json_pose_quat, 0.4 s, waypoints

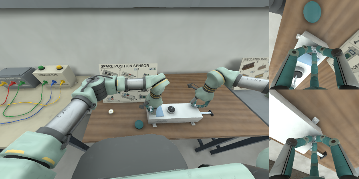R 414 -455 87, 0 0 -100, 12 -99 0, 10, tips 0 -14 145, 11 5 145, -12 8 145. L 401 -150 87, 0 0 -100, 52 85 0, 11, tips 0 15 146, 11 -6 145, -12 -5 145. Base. Head -6 46. Camera 106 -12 598, 69 -7 -72, -10 -100 0
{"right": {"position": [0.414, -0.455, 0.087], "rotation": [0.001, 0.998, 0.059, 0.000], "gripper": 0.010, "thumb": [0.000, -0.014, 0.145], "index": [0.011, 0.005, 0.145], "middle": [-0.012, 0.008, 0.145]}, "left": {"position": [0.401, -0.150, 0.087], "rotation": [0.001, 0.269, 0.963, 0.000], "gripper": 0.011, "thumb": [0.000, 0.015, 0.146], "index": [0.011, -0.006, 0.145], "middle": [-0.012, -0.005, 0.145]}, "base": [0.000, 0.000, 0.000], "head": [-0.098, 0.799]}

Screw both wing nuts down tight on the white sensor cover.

{"right": {"position": [0.412, -0.453, 0.088], "rotation": [0.001, 0.878, -0.479, -0.001], "gripper": 0.000, "thumb": [-0.001, -0.003, 0.140], "index": [0.006, -0.001, 0.142], "middle": [-0.005, -0.004, 0.139]}, "left": {"position": [0.402, -0.149, 0.089], "rotation": [-0.001, 0.737, 0.676, 0.000], "gripper": 0.000, "thumb": [0.000, 0.003, 0.140], "index": [0.007, 0.002, 0.141], "middle": [-0.006, 0.002, 0.141]}}
